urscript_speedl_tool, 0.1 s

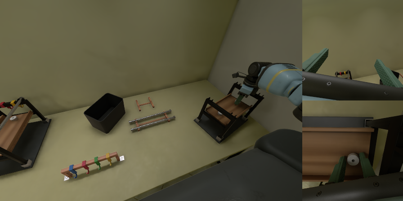R 519 498 512, 0 100 0, 69 0 72, 33. L -488 19 85, -23 7 97, 91 37 19, 110. Base. Head -20 44. Camera 638, 0 70 72, 100 0 0

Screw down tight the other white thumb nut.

speedl(in_tool([0.002, -0.001, 0.003, 0.02, 0.02, -2.09]), a=5) # right
rq_move(179) # right
speedl(in_tool([0.000, 0.000, 0.000, 0.00, 0.00, 0.00]), a=5) # left
rq_move(0) # left
set_base([0.000, 0.000, 0.00])
set_head([0.00, 0.00])
